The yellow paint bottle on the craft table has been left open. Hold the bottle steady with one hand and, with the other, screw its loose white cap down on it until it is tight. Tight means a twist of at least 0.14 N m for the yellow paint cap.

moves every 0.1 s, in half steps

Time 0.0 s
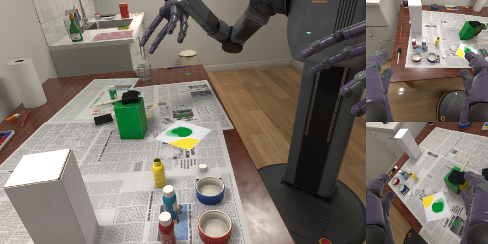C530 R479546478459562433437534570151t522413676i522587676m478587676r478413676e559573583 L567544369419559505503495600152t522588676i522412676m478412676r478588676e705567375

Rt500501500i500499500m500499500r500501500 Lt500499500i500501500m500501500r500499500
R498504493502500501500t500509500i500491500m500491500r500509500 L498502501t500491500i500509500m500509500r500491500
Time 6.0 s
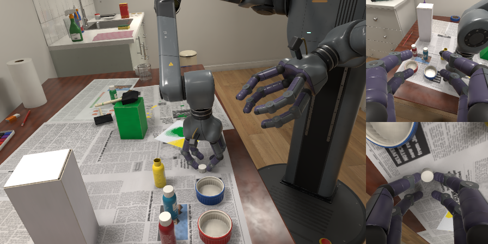C530 R509628417503600509406500534023t522480677i522522677m478518676r478482676e494498495 L538569389416546473470502595060t522540676i522461676m478461676r478539676e686587384

Rt500500499m500495500r500505500
Rm500495500r500506500
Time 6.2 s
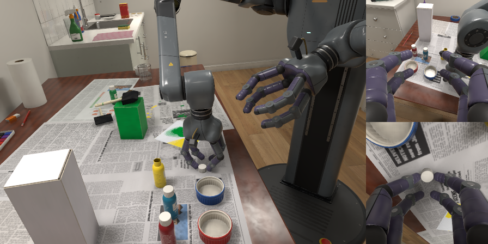C530 R509628417503600509406500534024t522479676i522522676m478515676r478485676e494498495 L538569389416546473470502595060t522540676i522461676m478461676r478539676e686587384

Rm500494500r500506500
Rm500494500r500506500
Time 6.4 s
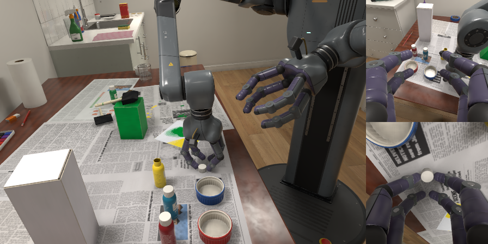C530 R509628417503600509406500534024t522479676i522523676m478512676r478489676e494498495 L538569389416546473470502595060t522540676i522461676m478461676r478539676e686587384

Rm500494500r500506500
Rm500494500r500506500
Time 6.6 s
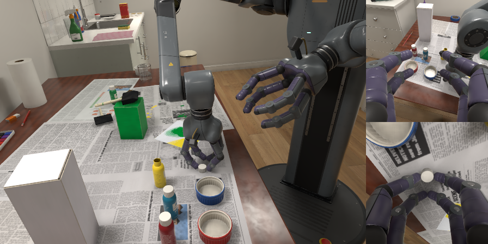C530 R509628417503600509406500534024t522479676i522523676m478509677r478492677e494498495 L538569389416546473470502595060t522540676i522461676m478461676r478539676e686587384

Rm500494499r500507499
Rt500504499i500495499m500493497r500507497
Rt500513495i500483494m500482490r500518490
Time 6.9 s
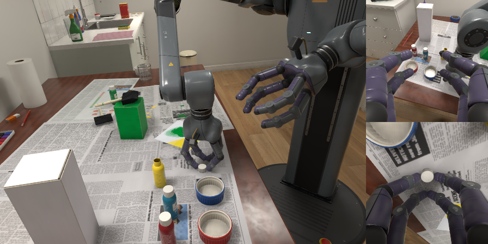C530 R509628417503600509406500534022t522480676i522522676m478508677r478493677e494498495 L538569389416546473470502595060t522540676i522461676m478461676r478539676e686587384

Rt500520492i500473489m500471484r500529484
Rt500521490i500470486m500468481r500532481
Rm500469482
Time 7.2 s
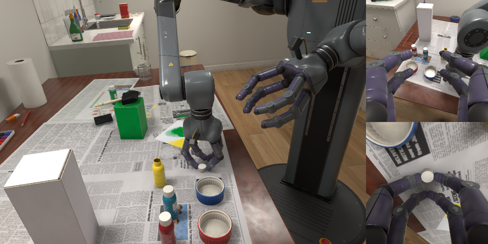C530 R509628417503600509406500534019t522482675i522521675m478507676r478494676e494498495 L538569389416546473470502595060t522540676i522461676m478461676r478539676e686587384

Rt500520491
Rr500531482
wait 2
